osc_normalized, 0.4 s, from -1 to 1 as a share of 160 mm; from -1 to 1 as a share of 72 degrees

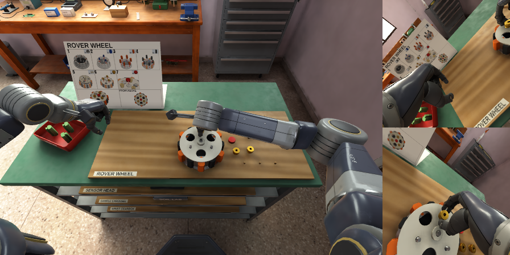R 518 -38 96, -1 0 -100, 99 -11 -1, 25, tips 18 26 124, 24 66 125, 6 67 125, -10 42 56, -22 42 51. L 473 296 174, 0 0 -100, -96 26 0, 17, tips 15 -25 124, 15 -69 126, 6 -43 74, -10 -40 66, -21 -39 59. Base. Head 0 52. Camera 108 1 637, 61 0 -79, 0 -100 0

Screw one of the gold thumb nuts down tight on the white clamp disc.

[-0.008, -0.001, -0.005, 0.000, 0.004, 0.568, 0.44, 0.000, 0.000, 0.000, 0.000, 0.008, 0.000, 0.000, 0.006, 0.000, 0.001, -0.005, 0.006, 0.000, 0.000, 0.000, 0.000, -0.002, 0.000, 0.000, 0.000, 0.000, 0.65, 0.000, 0.000, 0.000, 0.000, 0.000, 0.000, 0.000, 0.000, 0.000, 0.000, 0.000, 0.000, 0.000, 0.000, 0.000, 0.000, 0.000, 0.000, 0.000, 0.000]
